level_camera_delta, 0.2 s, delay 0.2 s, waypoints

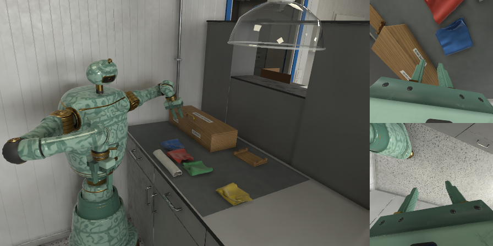R -302 604 896, 0 100 1, 87 1 -50, 68. L -15 536 1584, 36 92 14, -90 31 31, 32. Base. Camera 1644, 2 34 94, 100 -5 0

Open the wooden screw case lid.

R500500500500500500500 L512494565496470489503 B500500500
